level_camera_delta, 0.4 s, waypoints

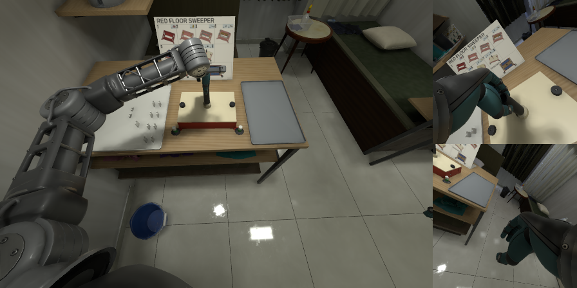R 498 366 -10, 0 100 0, 20 0 98, 36, tips 15 21 124, 24 72 126, 6 72 125, -10 41 66. L -46 433 515, 0 100 2, -1 2 -100, 20, tips 17 -29 124, 24 -64 126, 6 -63 126, -10 -44 55. Base. Head 29 61. Camera 1443, 0 88 48, 100 0 0

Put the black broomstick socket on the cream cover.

R500500500500500500501t500499500i500500500m500501500r500500500 L501500499499595500485t499484496i498511496m500509497r500501500 B500500500
